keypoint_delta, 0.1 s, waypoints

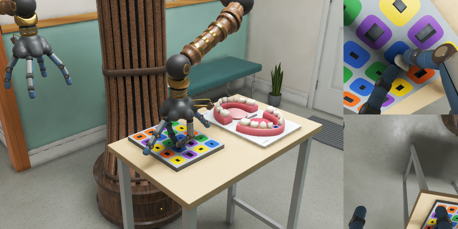R -504 458 1246, 0 100 0, 99 0 13, 195, tips 0 -110 179, 109 0 179, 0 109 179, -109 0 179. L 14 642 1112, 0 100 0, 65 0 -76, 18, tips 0 19 178, 145 0 158, 0 -18 178, -145 0 158. Base. Camera 689, -1 43 90, 100 2 0

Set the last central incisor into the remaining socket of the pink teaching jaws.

R500500500500500500500500500 L500501500497501503502501496t500498499i499500502m500504498r502500502 B500500500
